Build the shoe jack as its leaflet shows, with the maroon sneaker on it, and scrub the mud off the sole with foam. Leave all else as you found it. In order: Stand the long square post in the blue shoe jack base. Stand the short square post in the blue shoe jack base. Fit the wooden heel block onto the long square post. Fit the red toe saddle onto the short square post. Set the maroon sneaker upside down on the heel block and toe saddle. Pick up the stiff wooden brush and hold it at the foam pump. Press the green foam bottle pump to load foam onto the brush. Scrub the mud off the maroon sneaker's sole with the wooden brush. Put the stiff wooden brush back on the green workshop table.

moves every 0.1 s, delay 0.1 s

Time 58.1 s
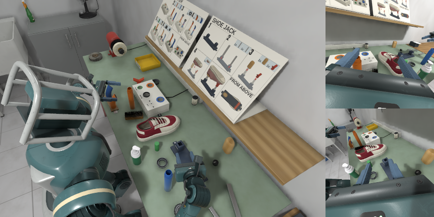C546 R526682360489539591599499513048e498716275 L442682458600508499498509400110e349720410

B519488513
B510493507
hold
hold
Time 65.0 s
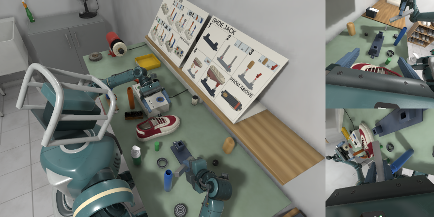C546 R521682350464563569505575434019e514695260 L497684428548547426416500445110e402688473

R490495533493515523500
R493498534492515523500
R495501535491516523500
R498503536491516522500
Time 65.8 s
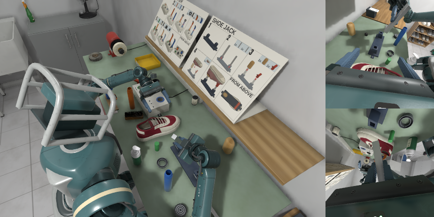C546 R517684379459556572435537434019e522696282 L497684428548547426416500445110e402688473

R510519534488517517500e503504526
R510520528488516515500e501504523
R509519523490514512500
R507519516493511508500
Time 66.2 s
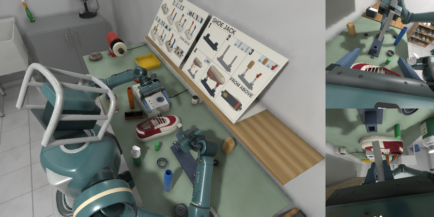C546 R521692392462559571416511446019e523697290 L497684428548547426416500445110e402688473

R505521510495507505500
R503519504
R501515501
R500509499500500500500
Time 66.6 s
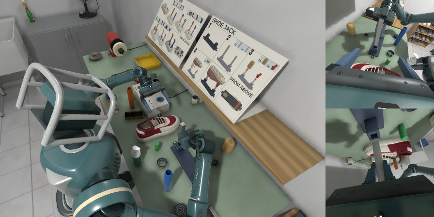C546 R523700396465562571410500456019e523699293 L497684428548547426416500445110e402688473

hold
hold
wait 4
R500501502
R501503503499500500500
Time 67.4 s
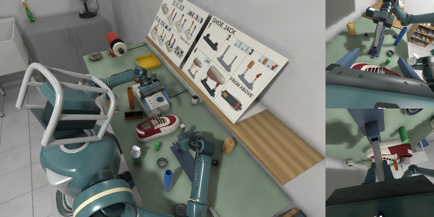C546 R523702396465562571410500456019e522700292 L497684428548547426416500445110e402688473

R501506503
R500509501
R499512500
R500515500500501500500
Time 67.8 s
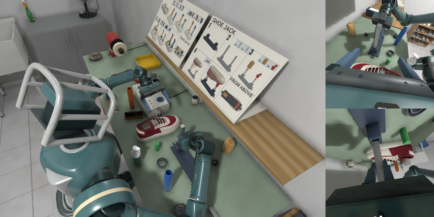C546 R523705397465562570410500456019e521701293 L497684428548547426416500445110e402688473

R501519500
R501521500
R501519500
R501516500
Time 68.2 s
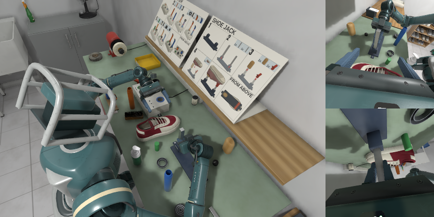C546 R523713397466562570410499456019e519705291 L497684428548547426416500445110e402688473

R501512500
R501509500
R501505500
hold
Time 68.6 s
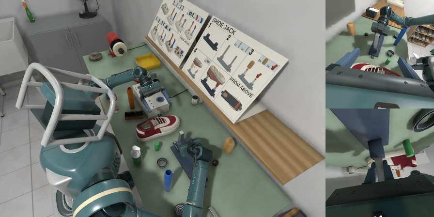C546 R523717397466562570410500456019e518706291 L497684428548547426416500445110e402688473

hold
R501504500499500499522
hold
hold
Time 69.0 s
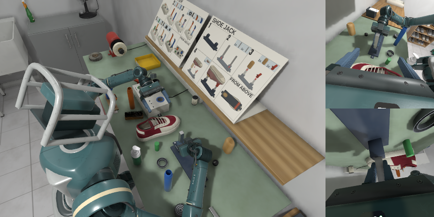C546 R523718397466563570410500456024e518706291 L497684428548547426416500445110e402688473

hold
hold
hold
R500498498
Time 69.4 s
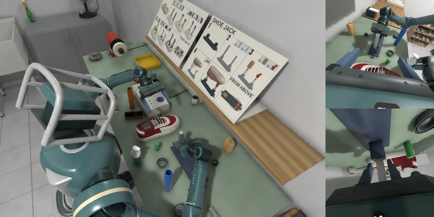C546 R523718397466563570410500456041e518706291 L497684428548547426416500445110e402688473

R502494494
R506488488
R510483482
R512479478501500500503
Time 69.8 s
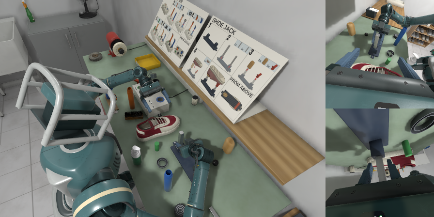C546 R525715394466563570410500456041e519705289 L497684428548547426416500445110e402688473

R512477477
R514480482498499496500
R518486492495498490500
R526494494492498484500 L500500500
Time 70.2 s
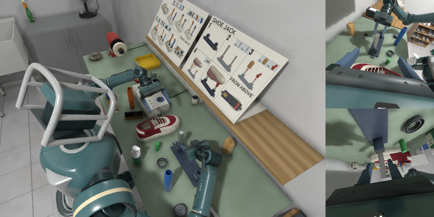C546 R531706385468565569410503456044e521700283 L497684428548547426416500445110e402688473

R535501487488499481500
R542507473485501480500
R543511462482503481500
R541514454480504483500
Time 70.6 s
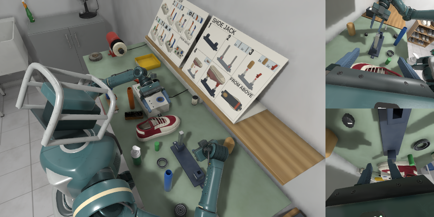C546 R548708375491585552414519453044e526689282 L497684428548547426416500445110e402688473

R537516449478504485500
R532517446477505486500
R526516445476505488500
R519515447475505489500
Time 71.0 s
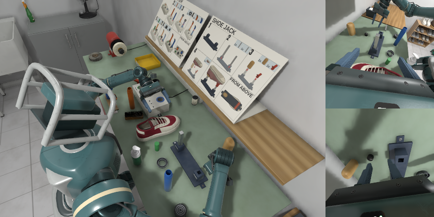C546 R561714353511597522415521452044e526683275 L497684428548547426416500445110e402688473

R512514449474505490500
R504511452474504491500
R498509455473504493500e501490495
R492507459474504493500e502486496
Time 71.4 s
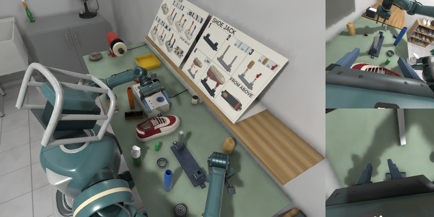C546 R564719332524596484414513451044e526679271 L497684428548547426416500445110e402688473

R487504464475503494500e503483498
R484502470478502496500e504482502
R484501478481502497500e504485503
R487501485486501498500e504485505
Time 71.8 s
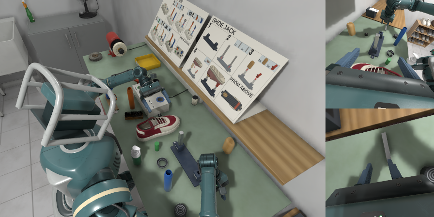C546 R558720319529583453413503451044e527673271 L497684428548547426416500445110e402688473

R491501491491501499500e503487504
R495500495495501500500e502491502
Re501496501
R499500500500500500500
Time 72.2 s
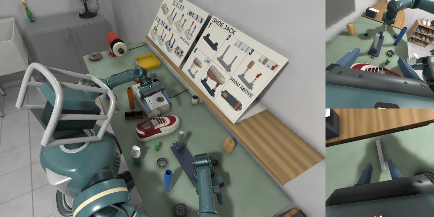C546 R555720316530579446412500452044e528669272 L497684428548547426416500445110e402688473

hold
hold
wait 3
L500500499
L502501495
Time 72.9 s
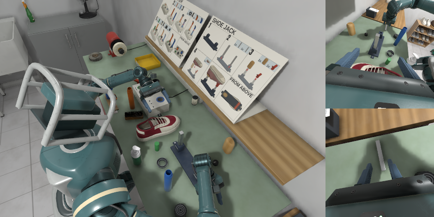C546 R555720316530579446412500452044e528669272 L497684428548547426416500445110e402688473

L506503486499500498500e502498501
L509506477497501497500e502495502
L510509470496501496500e502492503
L510510466495500496500e504494502
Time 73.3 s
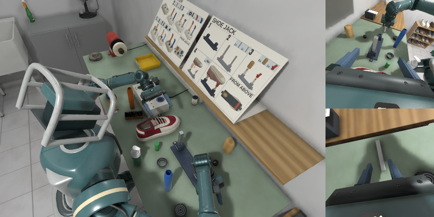C546 R555720316530579446412500452044e528669272 L501686419549543424416501446110e403687474

L508511464495499496500e504493502
L505512466494499497500e504492502
L502512471495499498500e502491503
L501510477495499498500e502494502
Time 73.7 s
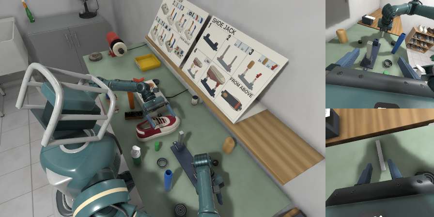C546 R555720316530579446412500452044e528669272 L503691405552535422417501445110e405684475

L500507484497498498500e501496501
L499504491498499499500e499498501
hold
hold
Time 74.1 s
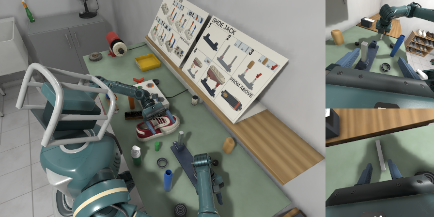C546 R555720316530579446412500452044e528669272 L503693400554531422417500444110e405683475

L500500500500500500460
L500500500500500501460
L500500500500500501460
L500500500500500500460
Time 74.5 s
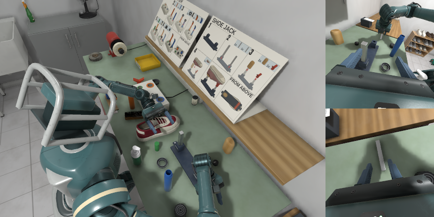C546 R555720316530579446412500452044e528669272 L503693400553532422417500444086e405682475

L500500500500500500465
hold
hold
hold
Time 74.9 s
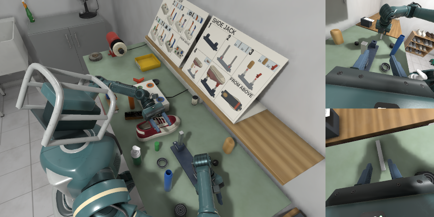C546 R555720316530579446412500452044e528669272 L503693400553532422417500444055e405682475

R501505498e500498500
R502510494500499500500e499495496
R504518488e497498491
R506523485500499500500e496502490
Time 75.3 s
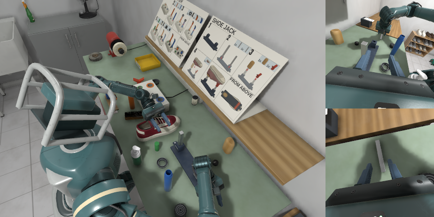C546 R556723315530579446413500451044e528668272 L503693400553532422417500444051e405682475

R507523486
R507518488
R505513491
R503509494500500500460
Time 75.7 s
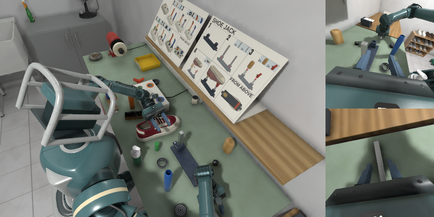C546 R558732309530579446413500451044e526669268 L503693400553532422417500444051e405682475

R501505497500500500460
R501501499500500500460
R500500500500500500467
hold
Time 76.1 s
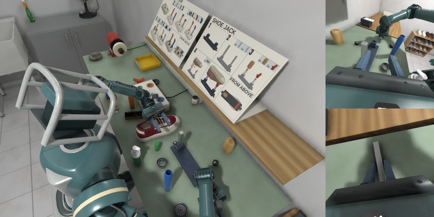C546 R559733308530579446413500451019e526670267 L503693400553532422417500444051e405682475

R500500500
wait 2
R500493500
R500486501501500500500
R498478505504500502500
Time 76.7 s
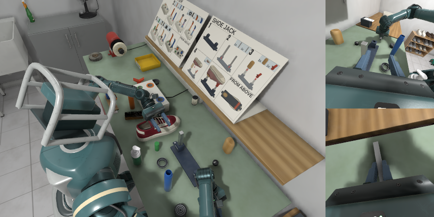C546 R559732308530579446413500451015e525669266 L503693400553532422417500444051e405682475

R496474511508500504500
R494474519515500506500
R492477524520500509500
R493477528523499511500
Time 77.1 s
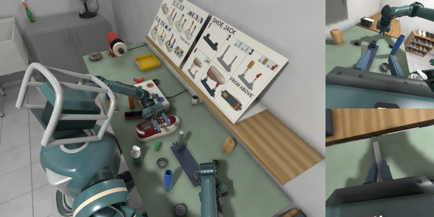C546 R557722314525588460413502451015e524665263 L503693400553532422417500444051e405682475

R494476531525499512500
R495476531526500513500
R496477531526500514500e496496492
R497477530526500514500e497496494
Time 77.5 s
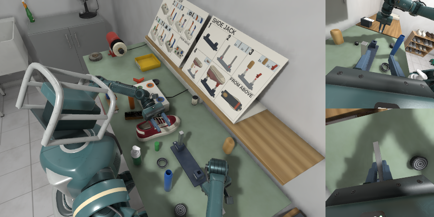C546 R555713325510599490413504451015e523664260 L503693400553532422417500444051e405682475

R497477531526500514500
R495479530526500514500
R493481530525500515500
R490482529525500515500
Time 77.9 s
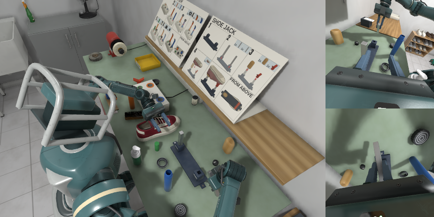C546 R553703339488594532412504453015e521665258 L503693400553532422417500444051e405682475

R487484530525501515500
R484487527523501514500
R482491524520501513500
R484499518515501510500
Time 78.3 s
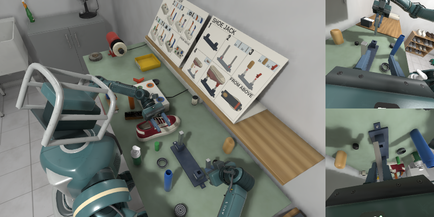C546 R548698350472576559411502455015e521668257 L503693400553532422417500444051e405682475

R488506513510501507500
R493512507505500504500
R497514503
R500510500
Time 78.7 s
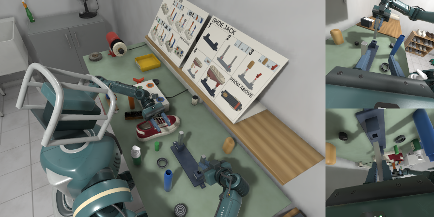C546 R543700356465562570410500456015e519673256 L503693400553532422417500444051e405682475

hold
hold
hold
R500500500501500500500
hold
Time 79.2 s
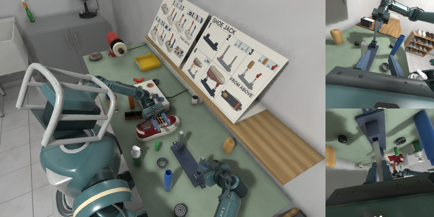C546 R543702356465562571410500456015e519674256 L503693400553532422417500444051e405682475

hold
hold
R500501499
R501503498500501500500
R501506498
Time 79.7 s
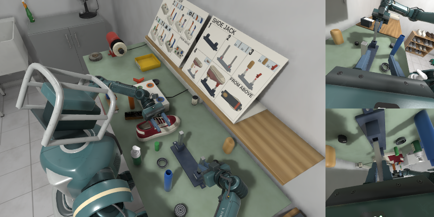C546 R543702356465561571410500456015e519674256 L503693400553532422417500444051e405682475

R501509499
R500512500
R500515500
R500520500
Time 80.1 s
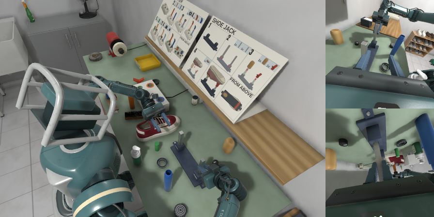C546 R543707355466561571410500457015e518675255 L502693400553532422417500444051e405682475

R500523501
R500519500
R501516500
R501513500
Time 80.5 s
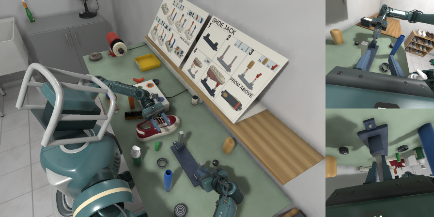C546 R543715355466562571410500457015e518678256 L503693400553532422417500444051e405682475

R501509500
R501505500
hold
hold
R500505501500500500522 L499498503498499499500
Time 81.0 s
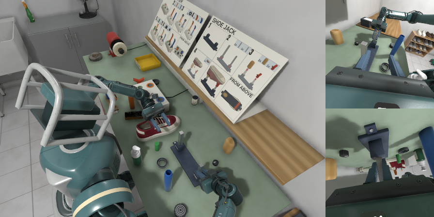C546 R543717355466561571410500457015e518679256 L502693400553532422417500444051e405682475

R501505500 L495493508496499497500
R502500496 L486486516495498496500
R504490491 L476481523495499495500
R508483483 L472480528499500499500
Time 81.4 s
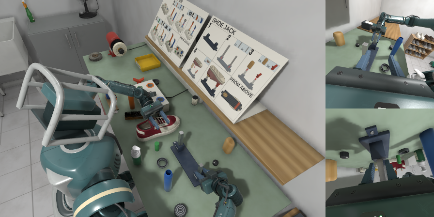C546 R544717354465561571410500457037e517678255 L499689405556525421419500442051e395680475

R511479478500500499540 L474483529504501503500
R511477476500498498540 L482487523505502504500
R508478478500495495538 L489492515504502503500
R502484486501490490500 L496496508502501502500
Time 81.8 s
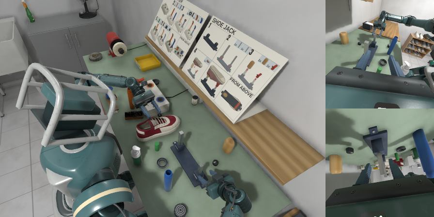C546 R548710346466561571410501456055e516675252 L490683415555529422418500443051e386673475

R496490495501487485500 L499499503
R492494500502483481500
R491494501502481479500
R491493500502480479500
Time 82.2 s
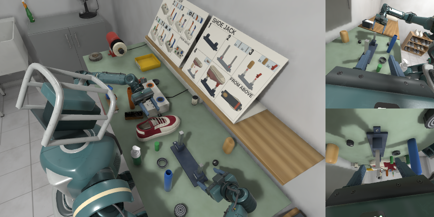C546 R547704343466567566422519441084e516673251 L489682417554531422418500443051e386672475

R492493500502480479500
R493493501502480479500
R493493501502480479500
R493493501502479480500
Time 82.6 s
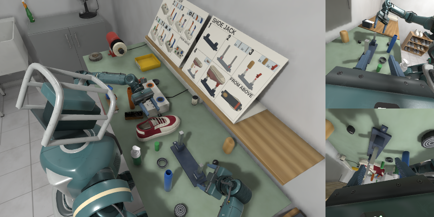C546 R543701343471576557456543421084e516671251 L489682417554531422418500443051e386672475

R494492501501479480500
R495492502501479480500e503494503
R495492502501478480500e503493503
R495492502501478481500
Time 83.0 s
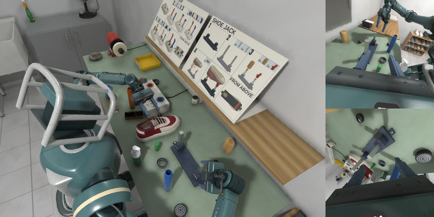C546 R541698344478583551496551414084e517669252 L489682417554531422418500443051e386672475

R496492502500478482500
R497492502499478482500
R497493503499477481500
R498493503499477481500
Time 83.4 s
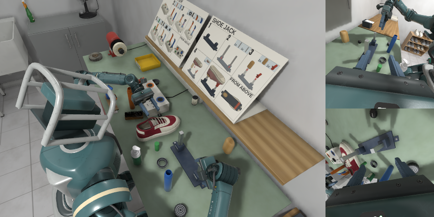C546 R539695345484588545532547418084e519668254 L489682417554531422418500443051e386672475

R498493504499477482500
R499493504498477483500
R500493504498477483500
R501493505497477482500
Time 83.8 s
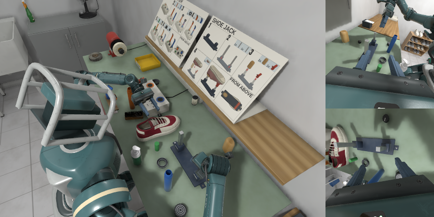C546 R539691346495592538572529438084e521666258 L489682417554531422418500443051e386672475

R502493505497477482500
R502494506496477483500
R503495507496477483500
R503495508495477483500
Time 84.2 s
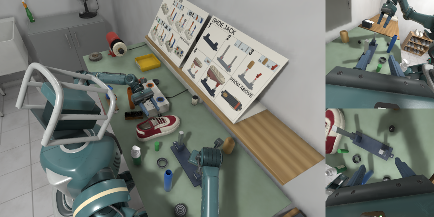C546 R539689349507594534594505465084e524665262 L489682417554531422418500443051e386672475

R504496508494477483500e505494508
R505497508494477484500
R507497509494477484500
R508498511493477484500
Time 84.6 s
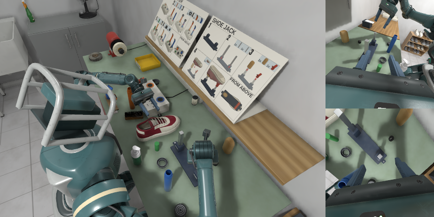C546 R541687352518594530598483495084e525663265 L489682417554531422418500443051e386672475

R508499512492477483500
R509500512491478483500
R511501513490478484500
R512502514490478484500
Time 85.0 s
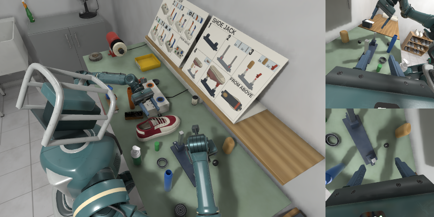C546 R545687357532591527585460534084e528662273 L489682417554531422418500443051e386672475

R513504516489478484500
R514506517488478484500
R516507518488479484500
R518509519487480485500
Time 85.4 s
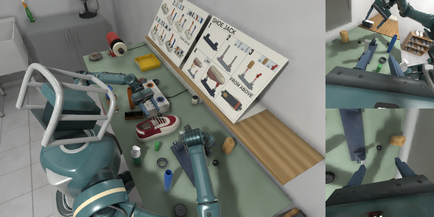C546 R551689364544587523559452565084e530661279 L489682417554531422418500443051e386672475

R518511521486480485500
R520513523485480485500
R522516525485480485500
R524519527484481485500
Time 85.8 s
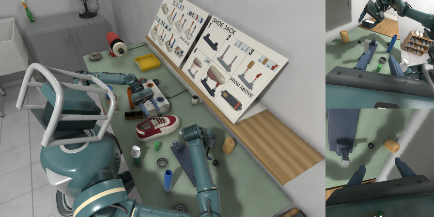C546 R559693373556581520527460588084e532661289 L489682417554531422418500443051e386672475

R526522528483481485500
R527525530483482486500
R528527530483484487500
R525525527485487489500
